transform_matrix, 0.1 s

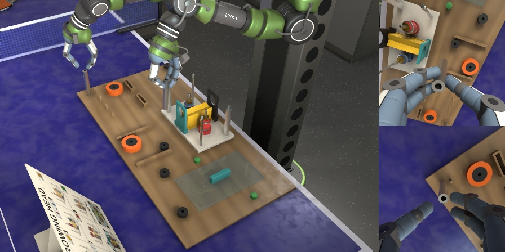R 609 -241 141, 0 0 -100, -88 47 0, 23, tips 0 -21 145, 12 19 147, -12 19 146. L 484 109 228, -3 -1 -100, 98 21 -3, 5, tips 0 11 144, 12 -10 146, -12 -10 146. Base. Camera 948 938 901, -42 -62 -66, -84 54 2
right matrix: -0.472 -0.882 0.002 0.609 -0.882 0.472 0.003 -0.241 -0.003 0.000 -1.000 0.141; gripper: 0.023; thumb: 0.000 -0.021 0.145; index: 0.012 0.019 0.147; middle: -0.012 0.019 0.146
left matrix: -0.208 0.978 -0.032 0.484 0.978 0.208 -0.011 0.109 -0.004 -0.034 -0.999 0.228; gripper: 0.005; thumb: 0.000 0.011 0.144; index: 0.012 -0.010 0.146; middle: -0.012 -0.010 0.146
base: 0.000 0.000 0.000

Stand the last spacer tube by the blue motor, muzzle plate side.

left matrix: -0.208 0.977 -0.052 0.443 0.978 0.208 -0.005 0.166 0.006 -0.052 -0.999 0.250; gripper: 0.000; thumb: 0.000 -0.003 0.138; index: 0.012 0.002 0.141; middle: -0.012 0.001 0.141
